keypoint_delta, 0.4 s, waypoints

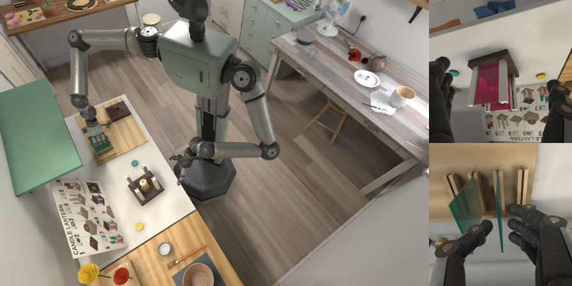R -648 1173 749, -13 99 -10, 57 0 -82, 20, tips 0 -20 145, 23 18 147, 0 18 147, -23 18 147. L -164 1135 544, -48 86 -15, 24 -4 -97, 126, tips 0 76 145, 23 -74 147, 0 -74 147, -23 -74 147. Base. Camera 2105, 3 84 53, 100 -3 0

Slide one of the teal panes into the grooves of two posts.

R500503500497500504502500496t500500500i500500500m500500500r500500500 L501500500i500500500m500500500r500500500 B500500500
